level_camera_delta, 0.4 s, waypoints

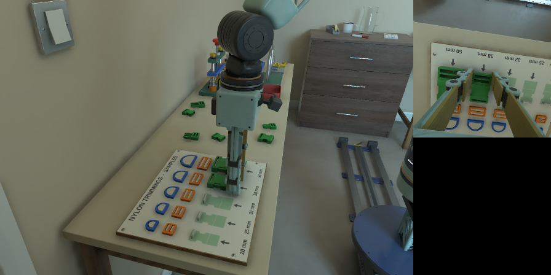R 74 447 608, 0 100 0, -27 0 -96, 46. Camera 484, 0 48 88, 100 -1 0

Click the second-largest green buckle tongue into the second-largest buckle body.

R499500500500500500515
